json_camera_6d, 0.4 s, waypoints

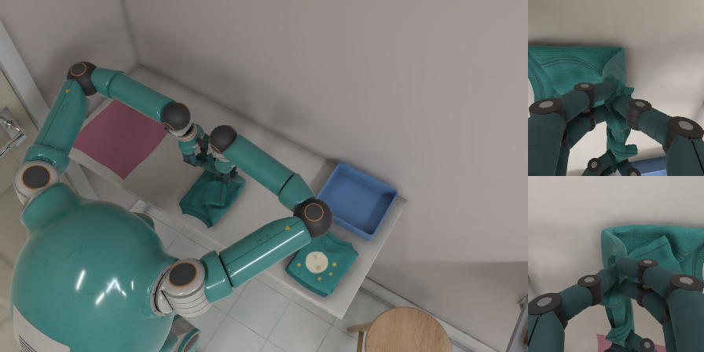R -93 -17 1568, 3 32 95, -52 81 -26, 0, tips 0 -9 143, 12 8 144, -12 8 145. L -182 -59 1591, 18 40 90, 52 -82 26, 0, tips 0 6 142, 12 -8 144, -12 -8 144. Base. Camera 2280, 1 -51 -86
{"right": {"position": [-0.093, -0.017, 1.568], "rotation": [0.854, 0.485, -0.191, -0.520, 0.815, -0.257], "gripper": 0.000, "thumb": [0.000, -0.009, 0.143], "index": [0.012, 0.008, 0.144], "middle": [-0.012, 0.008, 0.145]}, "left": {"position": [-0.182, -0.059, 1.591], "rotation": [-0.838, -0.419, 0.349, 0.516, -0.817, 0.257], "gripper": 0.000, "thumb": [0.000, 0.006, 0.142], "index": [0.012, -0.008, 0.144], "middle": [-0.012, -0.008, 0.144]}, "base": [0.000, 0.000, 0.000]}

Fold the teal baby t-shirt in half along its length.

{"right": {"position": [-0.117, 0.028, 1.568], "rotation": [0.856, 0.483, -0.187, -0.515, 0.831, -0.209], "gripper": 0.000, "thumb": [0.000, 0.017, 0.127], "index": [0.012, -0.011, 0.134], "middle": [-0.012, -0.013, 0.134]}, "left": {"position": [-0.206, -0.015, 1.592], "rotation": [-0.836, -0.423, 0.349, 0.510, -0.834, 0.211], "gripper": 0.000, "thumb": [0.000, -0.017, 0.127], "index": [0.012, 0.011, 0.134], "middle": [-0.012, 0.013, 0.134]}, "base": [0.000, 0.000, 0.000]}
